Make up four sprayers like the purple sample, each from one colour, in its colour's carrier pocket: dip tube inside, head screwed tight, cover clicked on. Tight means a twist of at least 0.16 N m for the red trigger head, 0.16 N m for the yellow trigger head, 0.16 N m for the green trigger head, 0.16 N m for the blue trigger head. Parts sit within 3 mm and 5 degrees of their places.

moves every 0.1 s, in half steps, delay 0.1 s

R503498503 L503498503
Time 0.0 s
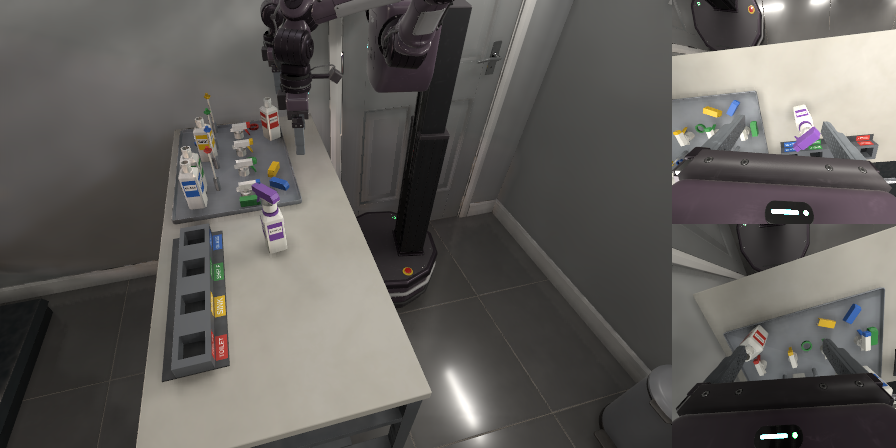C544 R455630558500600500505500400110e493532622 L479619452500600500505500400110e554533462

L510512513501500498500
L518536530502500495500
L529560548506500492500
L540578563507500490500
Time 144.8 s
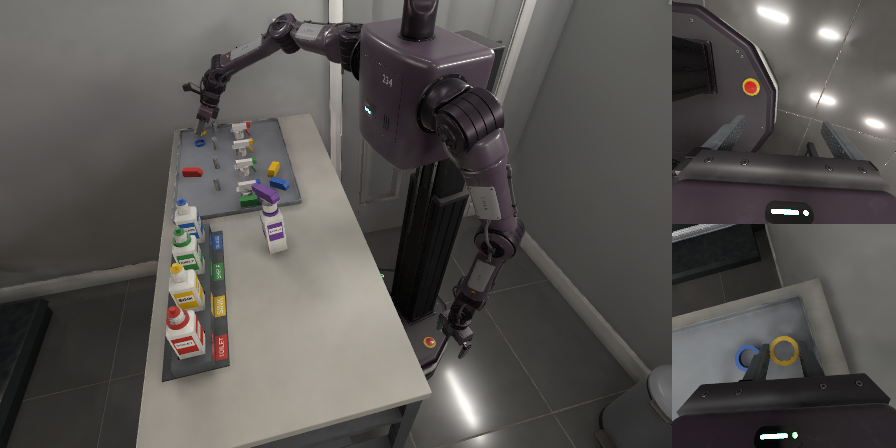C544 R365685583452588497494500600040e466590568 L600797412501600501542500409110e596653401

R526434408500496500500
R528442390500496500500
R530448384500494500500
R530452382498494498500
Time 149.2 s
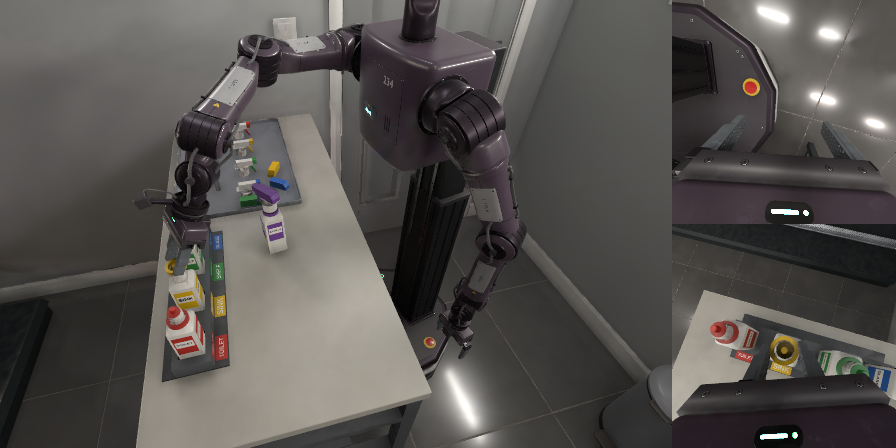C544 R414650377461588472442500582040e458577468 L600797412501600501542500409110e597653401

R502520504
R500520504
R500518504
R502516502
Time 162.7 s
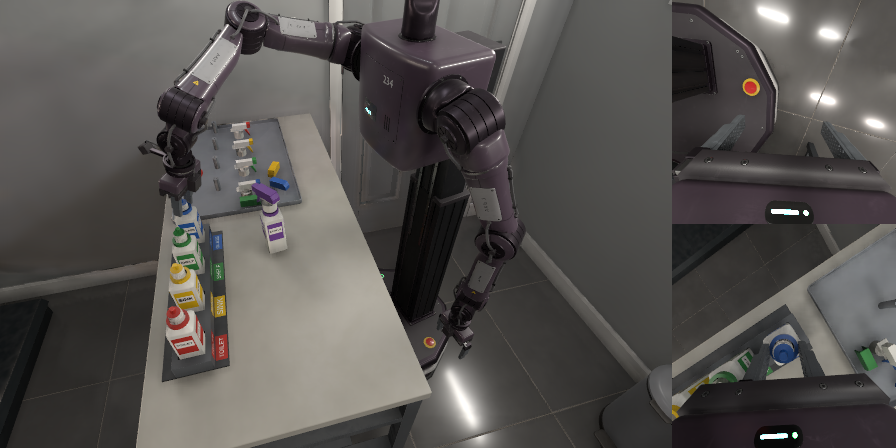C544 R401657433476597506524500597040e448566492 L600797412501600501542500409110e596653401

hold
hold
R502498502500500500514
R502498502500500500513
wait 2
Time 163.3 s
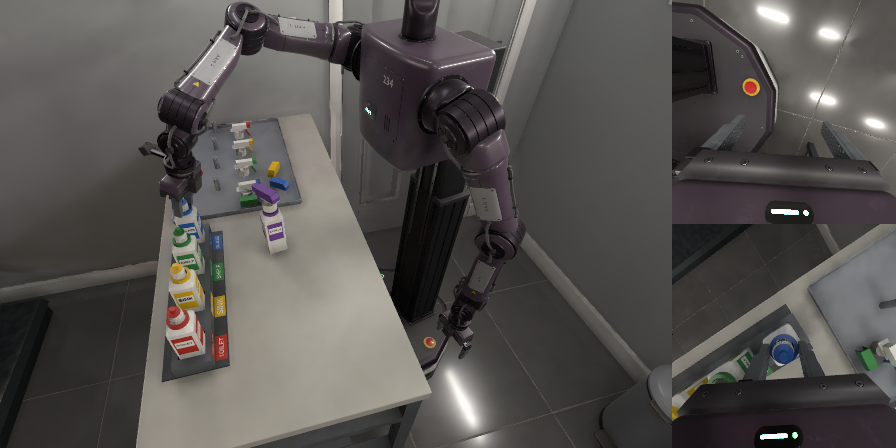C544 R401658433476597506524500597040e448566492 L600797412501600501542500409110e596653401

hold
hold
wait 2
R502478502
R502454502
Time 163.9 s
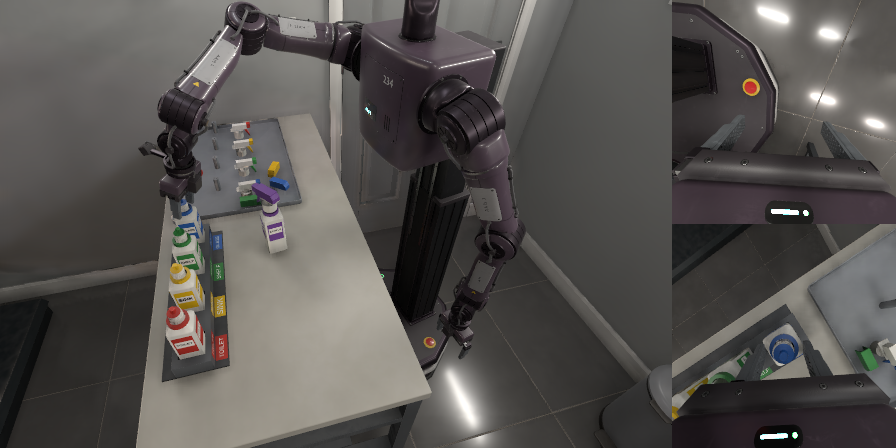C544 R401658433476597506524500597053e448566492 L600797412501600501542500409110e596653401

R502436504
R502432504
R502440502e514468496
R502454502e516468492
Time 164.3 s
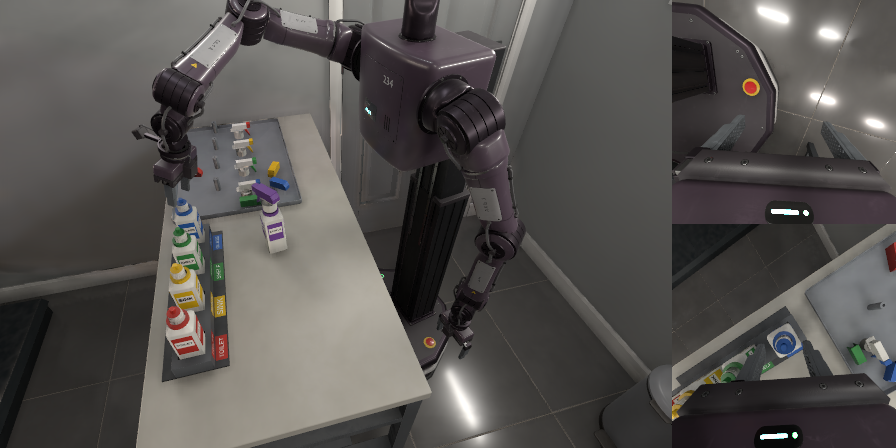C544 R401645433476597506524500597053e449560494 L600797412501600501542500409110e596653401

R502474502
hold
hold
hold
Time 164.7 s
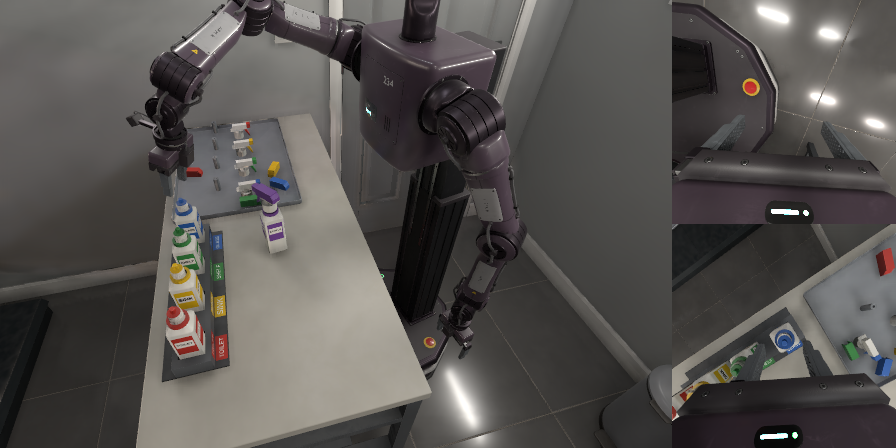C544 R402639433476597506524500597053e451556493 L600797412501600501542500409110e597653401

R502496502 L500496502e498496502
R502484502e500488496 L500486502e498486502
R502470502e500474496 L502472502e498472500
R502460502e500462496 L502460500e502460496
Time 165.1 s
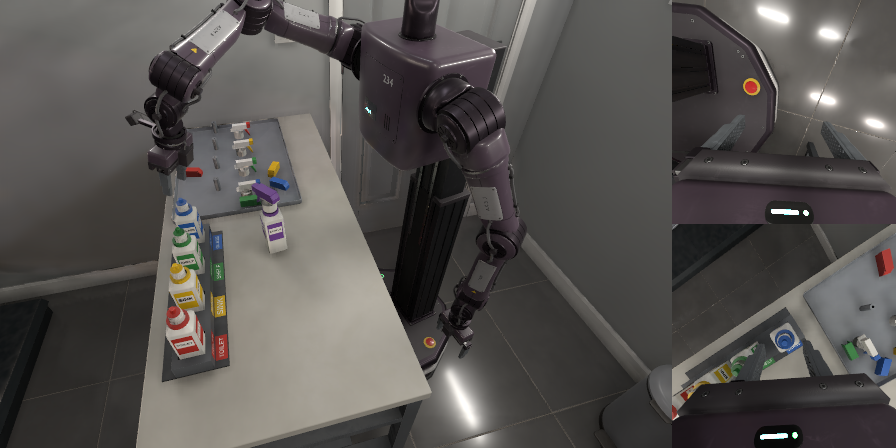C544 R401637433476597506524500597053e451553493 L600795412501600501542500409110e597649401

R502450502e502456496 L500450500e512452490
R502448504e502458498 L502448500e514450488
R502454504e500460498 L502456502e504456496
R500460502e500462496 L500462502e498462500
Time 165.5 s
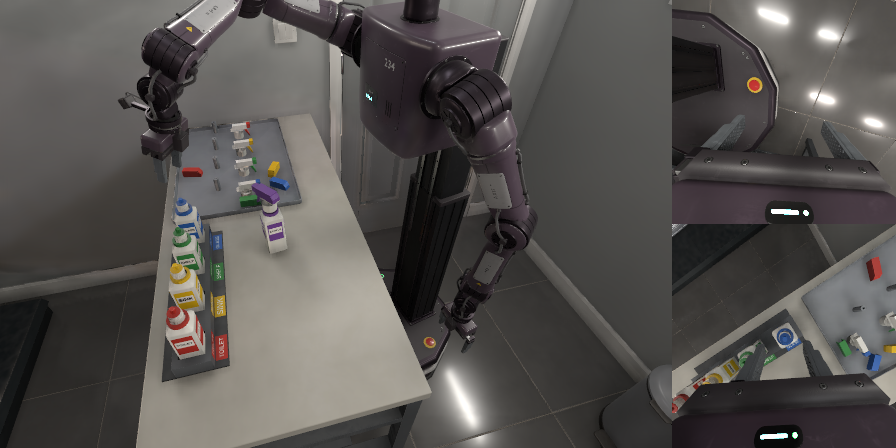C544 R402627433476597506524500597053e452545493 L600785412501600501542500409110e599641399

R500462502e500464496 L498462502e498462500
R502458502e500462496 L500458500e502460498
R502458502e500462498 L502458500e502458498
R502460502e500462496 L502462500e498462502
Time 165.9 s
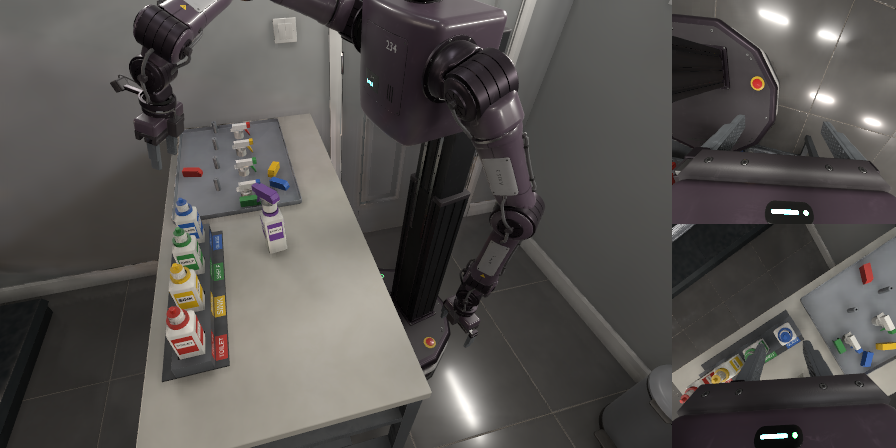C544 R401618433476597506524500597053e452536493 L600776412501600501542500409110e599632399

R502462504e500464496 L500462502e496462502
R502464504e498464498 L500464502e492464504
R502472504e498468496 L500474500e480472512
L500488502e486488510
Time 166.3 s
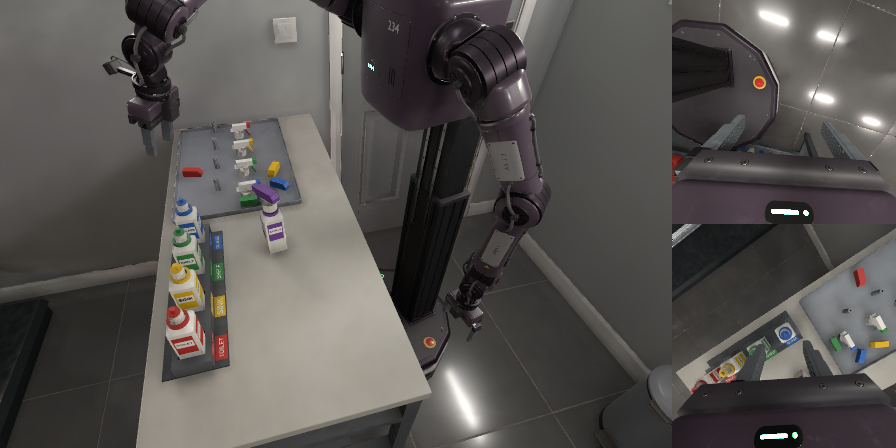C544 R402609433476597506524500597053e451525493 L600767412501600501542500409110e597622400

Le496498502
hold
hold
R502496502
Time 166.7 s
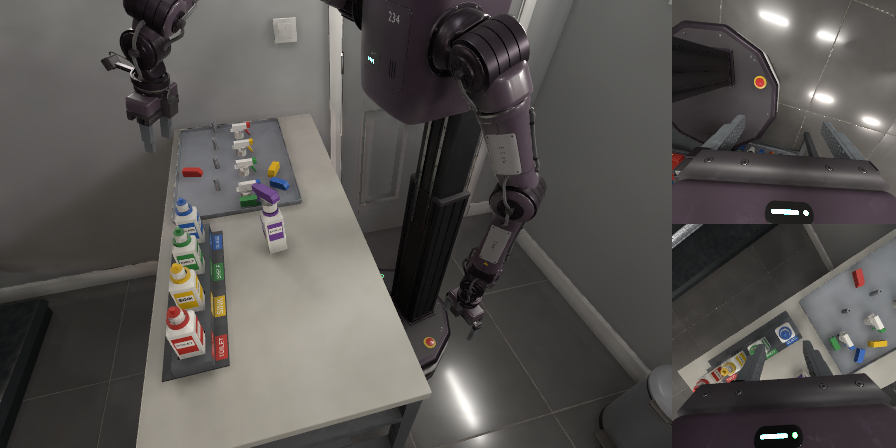C544 R401609433476597506524500597053e451525493 L600766412501600501542500409110e596622401

R502496504500500500489
R502506524
R500518550500498500500
R500528580500496498500
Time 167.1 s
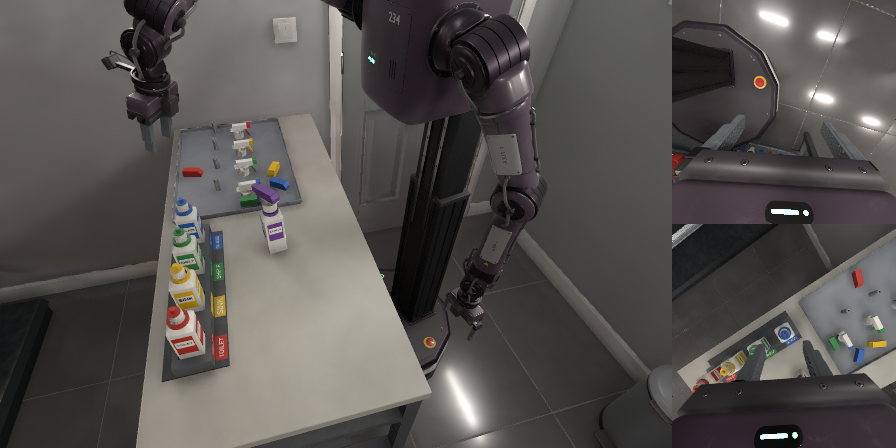C544 R402609434476597506524500597053e451525495 L600766412501600501542500409110e596622401

R500536606498494496500
R502544620498494496500
R502546622498492496500
R502544620500490496500e506516602
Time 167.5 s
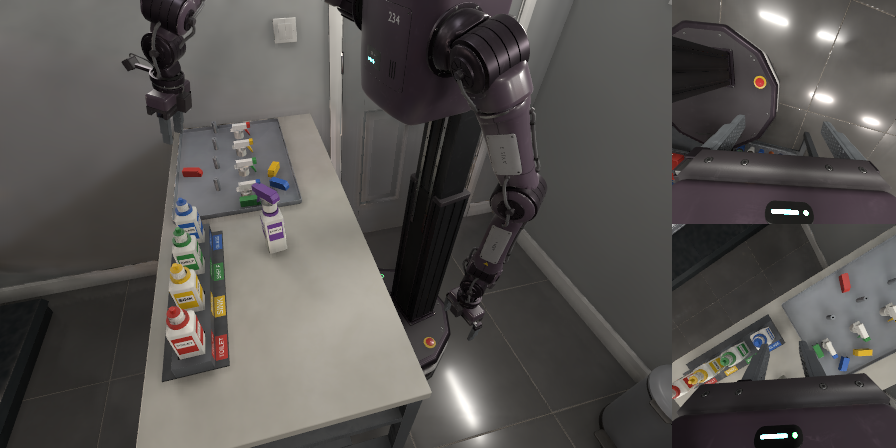C544 R402617456478597504520500598042e448527516 L600766412501600501542500409110e596622401

R504544618500490494500e512524598
R504546616500488494500e518540604
R504546618500488494500e524554602
R504544620500486492500e530552592
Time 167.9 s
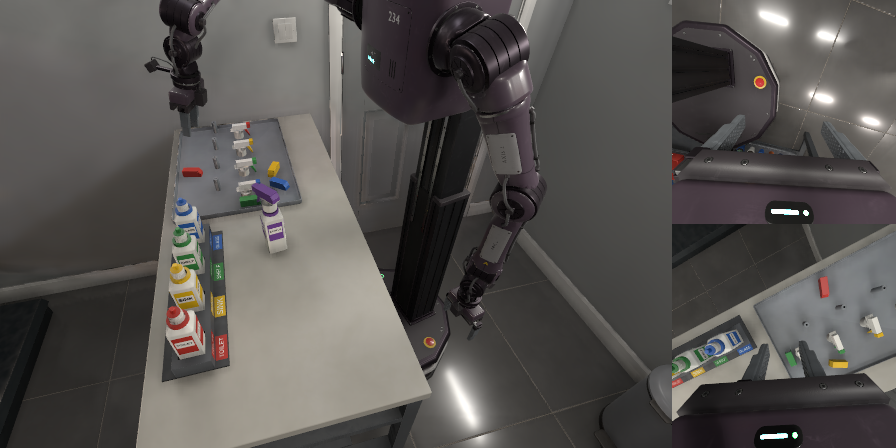C544 R402629485482598502510500599042e452537546 L600766412501600501542500409110e597622401

R504544618500486492500e536548582
R502546618500486492500e538544570
R504546618500484492500e542544564
R504544616500484492500e542538556
